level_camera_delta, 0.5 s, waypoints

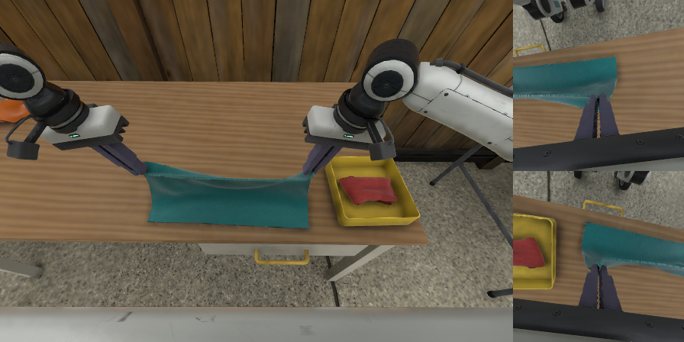R 124 413 301, -20 98 9, -98 -20 -2, 5. L -276 413 302, 20 97 9, -98 20 2, 6. Base. Head 0 55. Camera 1351, 0 81 58, 100 0 0

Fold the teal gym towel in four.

R500517552501501500499 L499517552502500500498 B500500500
